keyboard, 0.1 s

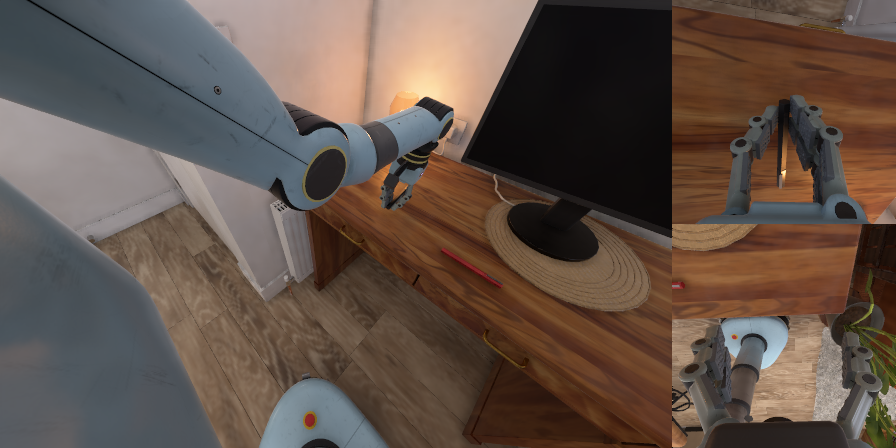R 485 281 65, 0 100 0, 71 0 -71, 104. L 149 415 446, -13 99 4, -76 -13 64, 11. Camera 461, 0 74 67, 100 0 0

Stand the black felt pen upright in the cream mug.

L> a8 r10 w6 e3 j3 x11
